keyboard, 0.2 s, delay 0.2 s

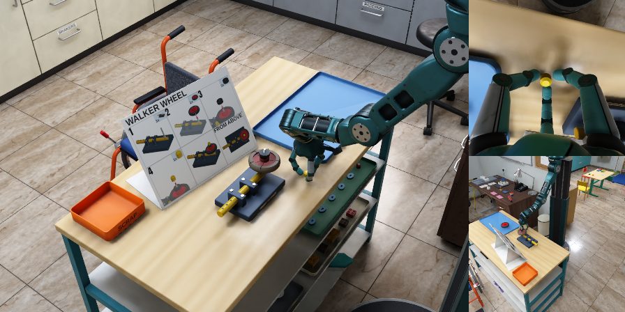R 206 1187 1320, 1 100 -2, -83 0 -56, 26, tips 0 -22 151, 18 10 152, -18 10 151. Base. Camera 1201, -1 64 77, 100 2 0

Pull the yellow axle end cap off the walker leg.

> r13 s1 z26 thumb 0 2 0 index -4 -2 1 middle 1 -1 0
